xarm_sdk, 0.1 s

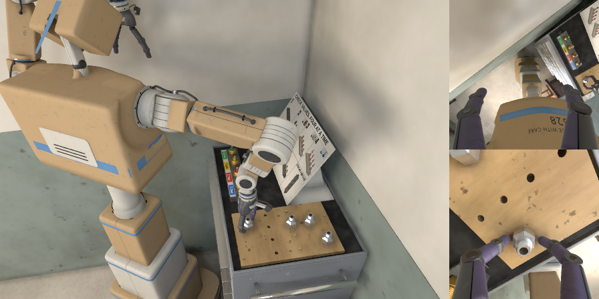R 92 -469 35, 0 0 -100, -99 11 0, 48, tips 0 -33 146, 0 32 147. L 295 60 535, 0 0 -100, 0 -100 0, 126, tips 0 75 146, 0 -74 147. Base. Camera -552 -729 941, 69 36 -63, 42 -91 -6
right.set_servo_cartesian([92.4, -469.4, 34.5, 180.0, 0.1, -96.5])
right.set_gripper_position(322)
right.move_thumb(0.0, -32.7, 145.9)
right.move_index(0.0, 31.7, 146.6)
left.set_servo_cartesian([295.5, 60.3, 534.6, -179.9, 0.1, 0.0])
left.set_gripper_position(850)
left.move_thumb(0.0, 74.6, 146.0)
left.move_index(0.0, -74.1, 146.5)
base.move(0.0, 0.0, 0.0)

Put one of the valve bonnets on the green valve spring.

right.set_servo_cartesian([92.7, -469.4, 34.8, 180.0, 0.2, -96.5])
right.set_gripper_position(240)
right.move_thumb(0.0, -23.7, 145.9)
right.move_index(0.0, 22.7, 146.6)
left.set_servo_cartesian([295.4, 60.2, 534.7, -180.0, 0.0, 0.0])
